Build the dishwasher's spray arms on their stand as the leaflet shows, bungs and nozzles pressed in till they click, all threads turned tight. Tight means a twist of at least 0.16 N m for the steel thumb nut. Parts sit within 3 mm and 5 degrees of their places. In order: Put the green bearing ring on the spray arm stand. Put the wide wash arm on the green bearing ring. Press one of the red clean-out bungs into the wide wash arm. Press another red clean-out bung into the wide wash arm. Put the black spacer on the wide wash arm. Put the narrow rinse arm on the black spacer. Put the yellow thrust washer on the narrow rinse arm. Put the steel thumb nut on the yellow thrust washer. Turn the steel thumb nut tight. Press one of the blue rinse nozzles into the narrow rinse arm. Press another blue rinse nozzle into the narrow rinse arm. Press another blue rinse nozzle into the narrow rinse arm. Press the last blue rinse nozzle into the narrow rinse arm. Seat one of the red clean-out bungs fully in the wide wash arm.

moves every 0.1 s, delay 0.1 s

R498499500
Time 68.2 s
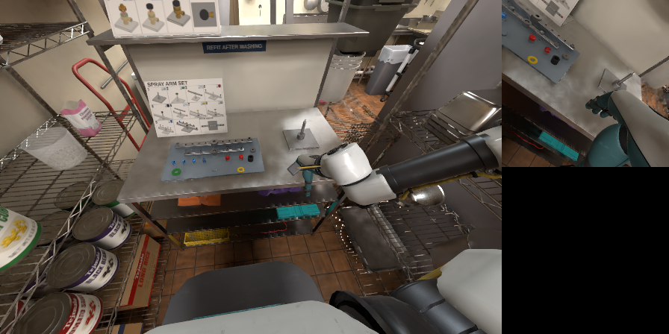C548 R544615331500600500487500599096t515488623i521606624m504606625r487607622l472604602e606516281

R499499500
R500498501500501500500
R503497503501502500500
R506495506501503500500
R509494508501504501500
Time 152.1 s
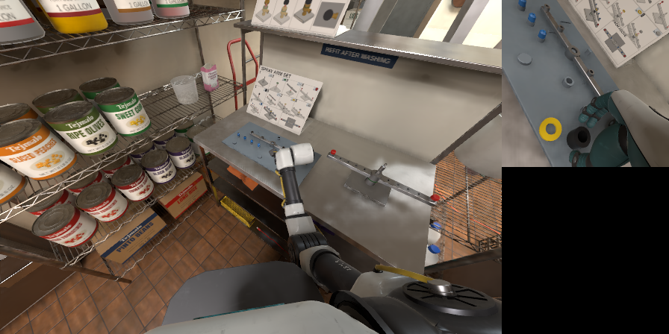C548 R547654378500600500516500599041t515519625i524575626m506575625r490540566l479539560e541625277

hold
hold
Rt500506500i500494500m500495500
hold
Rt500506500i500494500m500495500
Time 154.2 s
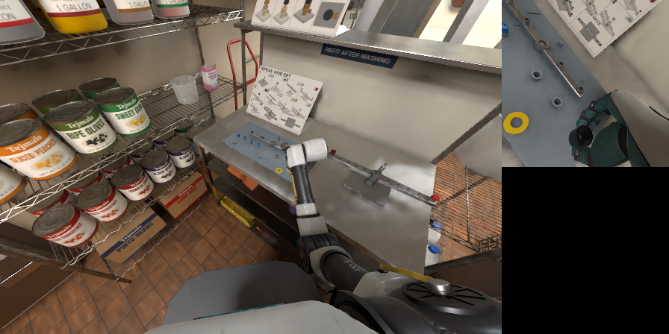C548 R562645374500600500532500595023t515527625i524565626m506565625r490540558l479540553e551625277

R549476485500516500500l500501499
R550476485500516500500r499501499l500501499
R550475486500516499500
R550475486499517499500
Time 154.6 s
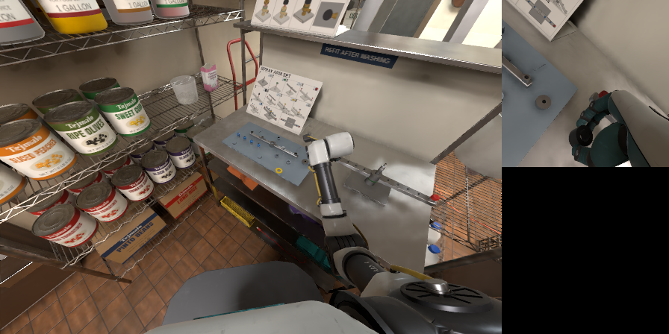C548 R585635368499600500555500583023t515527625i524565626m506565625r490541557l478541551e572621276

R550475485499517500500r500502499
R550475485500516500500
R550475485500516499500
R550476486500516499500
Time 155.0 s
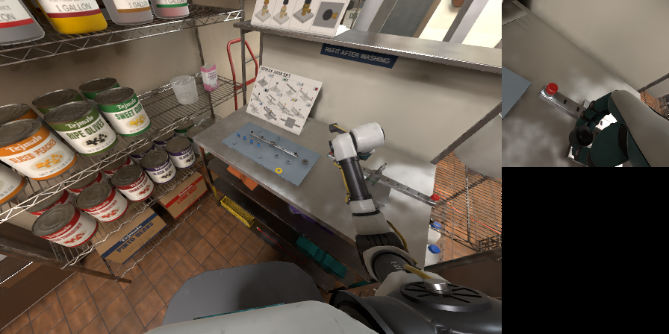C548 R606625363499600500573500568023t515527625i524565626m506565625r490543556l478541551e590612274

R550476486500517500500
R550475486500517500500
R549476486500516500500
R547479486500515499500
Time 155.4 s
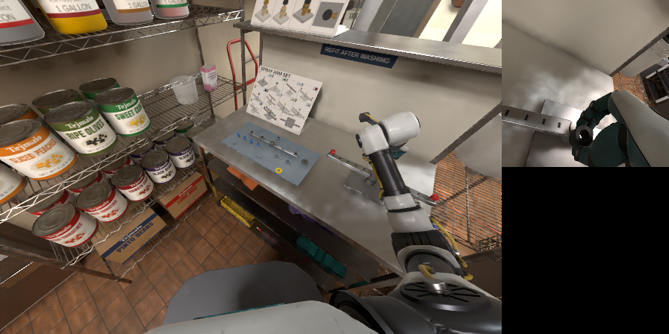C548 R624617358499600500586500551023t515527625i524565626m506565625r490543556l478541551e601603272

R535494489500512499500
R521508493500507500500
R509511497500503500500
R502503499500501499500
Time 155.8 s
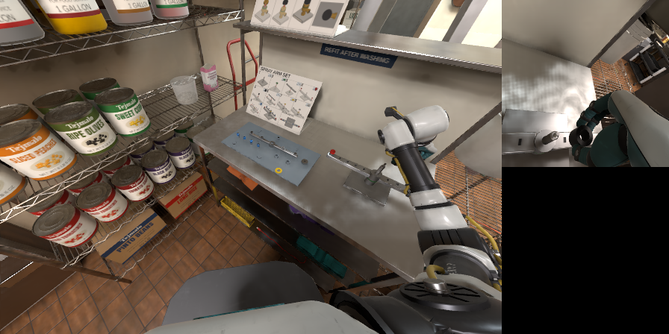C548 R640615354499600500593501536023t515527625i524565626m506565625r490543556l478541551e608596270

hold
R498498499
hold
R497499503501500500500
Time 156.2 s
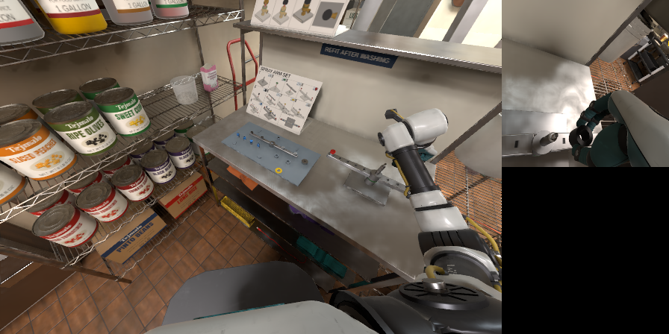C548 R640616354500600500594500535023t515527625i524565626m506565625r490543556l478541551e608596269

R494500509502500501500
R491501513503500502500
R490502514503500502500
R492503511503500501500
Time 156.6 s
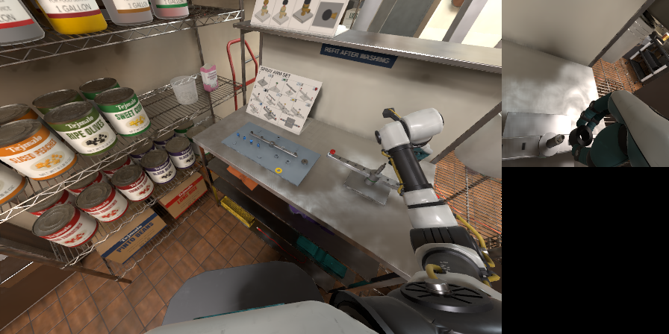C548 R639617357498600502594501535023t515527625i524565626m506565625r490543556l478541551e605598272

R496504505
R498506500
R499506499500500500500
R499506499
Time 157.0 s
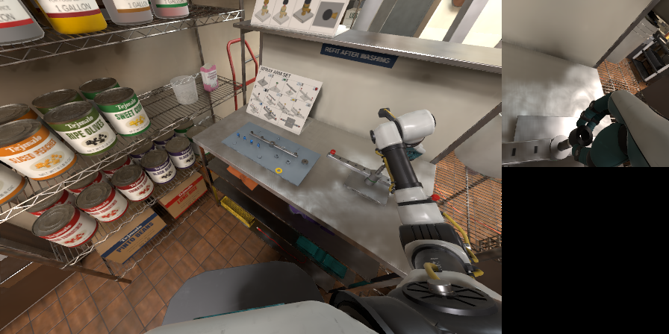C548 R637619360497600505594501535023t515527625i524565626m506565625r490543556l478541551e602600274

R499506499
R499507499
R499506499
R499505499
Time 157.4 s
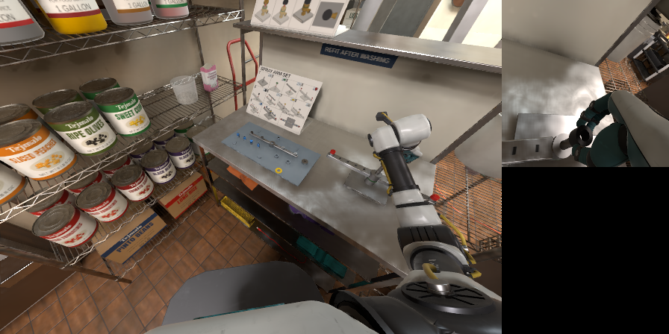C548 R637623360497600505594501535023t515527625i524565626m506565625r490543556l478541551e601602274

R499505499
R498508499
R498512499
R499517499
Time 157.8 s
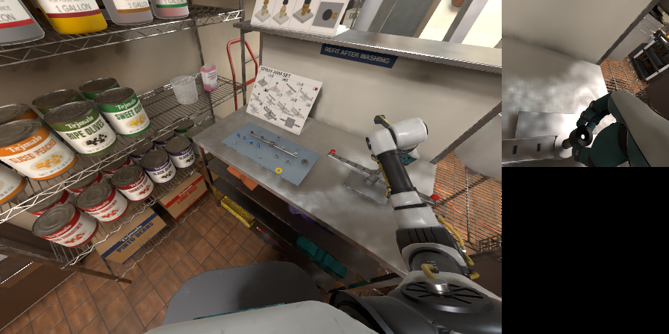C548 R637626360497600505594501535023t515527625i524565626m506565625r490543556l478541551e601603273

R499521500
R499519499
R499513499
R499506499
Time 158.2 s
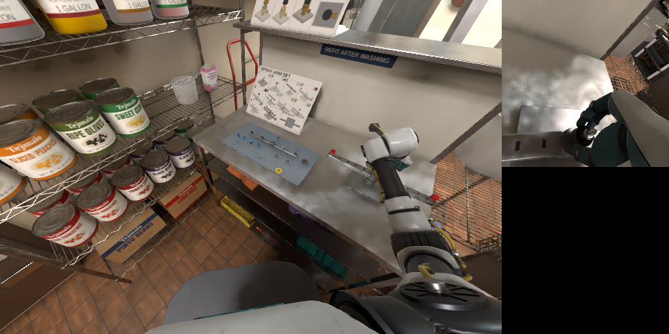C548 R637634360497600505594501535023t514527624i524565626m506566625r490543556l478541551e599606272

hold
hold
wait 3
R499497500
hold
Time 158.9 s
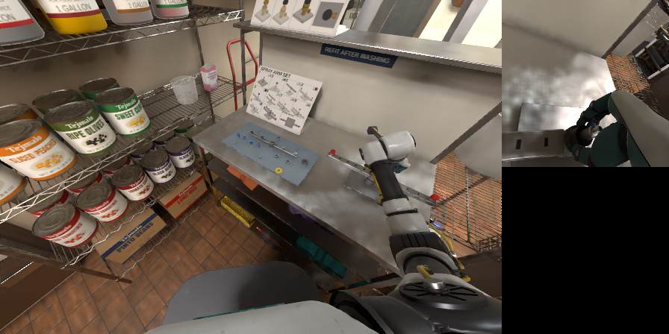C548 R637636360497600505594501535023t514527624i524565626m506566625r490543556l478541551e598606271

R499498500
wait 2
R499499500t501506499i500497499m500498500
Rt501500500i500500501m500499500
Rt500498500i500502500m500502500
R499496499t500496500i500504500m500504500
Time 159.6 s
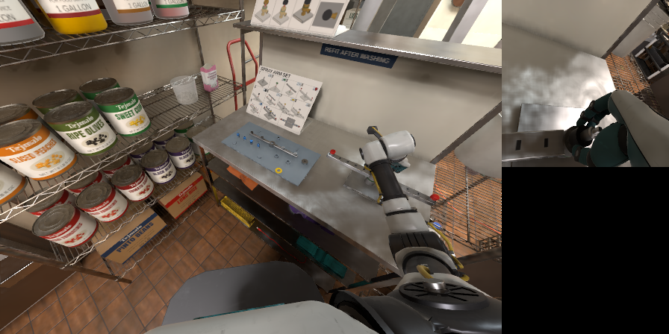C548 R637636361497600505594501535024t514526625i524565626m506566625r490543556l478541551e598606272

R499486499t500491500i500512499m500511500r500499502l500499501
R499474499t501491499m500511500r500497503l501497503
R497461499m500506500r500498506l501498505
R493456499500499500500t501498500r500499504
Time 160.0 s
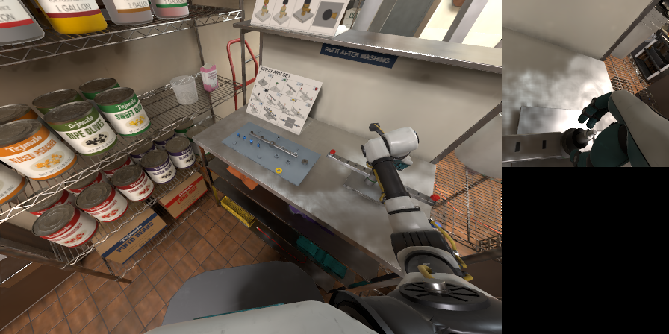C548 R637632360497600505594501535042t514518625i524575626m506576625r490541558l478540552e599605272

R480463501499497500500l500500502
R464480503499494500500r500500502l500500502
R454498505499492500500
R452510505499492499500r500500502
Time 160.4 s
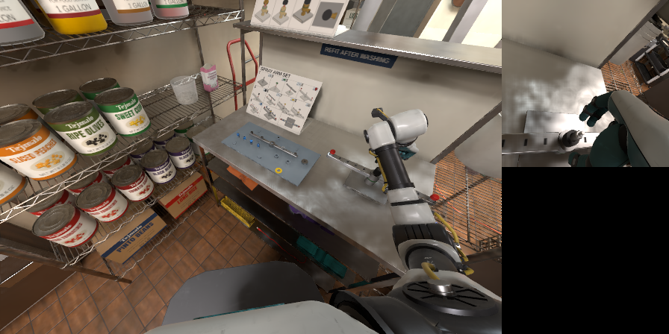C548 R629618361497600504592501539046t515516624i524578625m506577625r490540562l479539556e598603276

R453518505499492499500r500500502l501500502
R458522504499493499500r500500502
R471523502499495500500r500500502
R485523500l500500501
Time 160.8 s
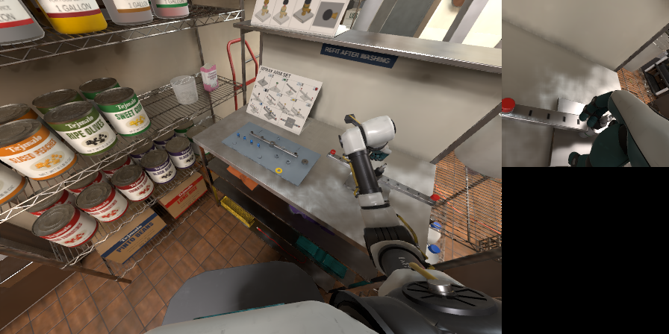C548 R611625363498600503587500549046t515516624i524578625m506577625r490540565l479539559e586613277

R496514499500499500500
hold
R499498500
hold
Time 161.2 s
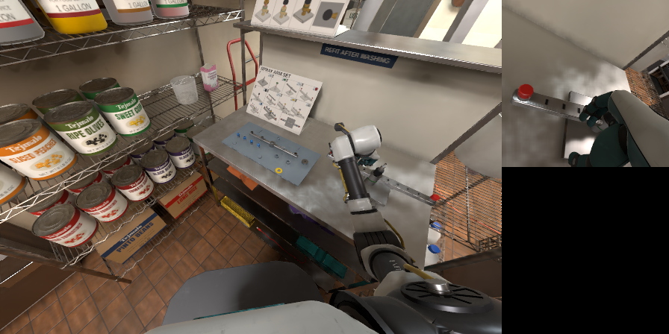C548 R607632363498600502586500551046t515516624i524578625m506577625r490540566l479539560e582616276

hold
B503502502
B510508509
B520517519
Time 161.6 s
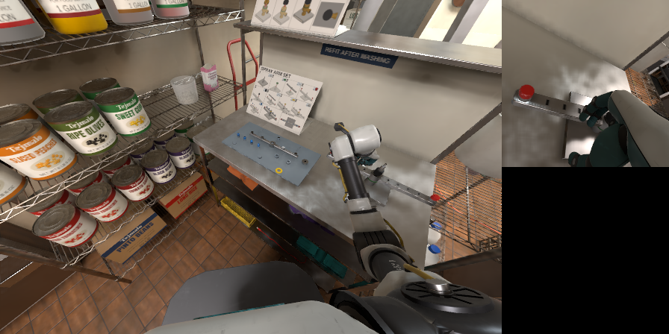C548 R607631364498600502586501551046t515516624i524578625m506577625r490540566l479539560e580616278

B529525527
B536530533
R496499503 B539533536
B538533535
